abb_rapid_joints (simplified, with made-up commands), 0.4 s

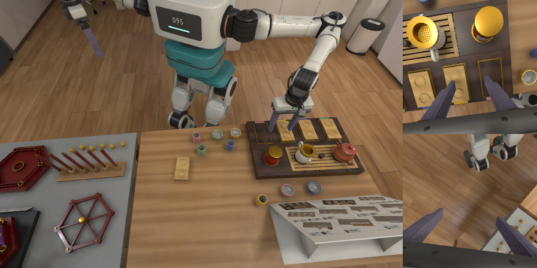R joints 131 73 -98 120 -63 110 -98, 325 -326 301, 0 0 -100, 51 86 0, 128. L joints 90 118 -94 125 -93 86 37, 222 511 94, 0 1 -100, 50 -86 0, 70. Torso joints 311. Base. Camera 793 468 783, -47 -29 -83, -48 88 -3
T_ROB_R: MoveAbsJ [130.6,72.8,-97.7,119.7,-63.2,110.4,-98.4], v10, fine, tool0;
T_ROB_R: g_MoveTo 128.0;
T_ROB_L: MoveAbsJ [89.6,118.1,-94.5,124.6,-92.9,85.7,36.8], v10, fine, tool0;
T_ROB_L: g_MoveTo 69.9;
Set_torso [311.1];
Set_base [0.0,0.0,0.0];

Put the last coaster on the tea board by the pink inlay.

T_ROB_R: MoveAbsJ [130.6,72.8,-97.7,119.7,-63.2,110.4,-98.5], v10, fine, tool0;
T_ROB_L: MoveAbsJ [88.1,100.7,-92.8,124.7,-92.3,85.7,52.9], v300, fine, tool0;
Set_base [0.3,0.0,0.0];
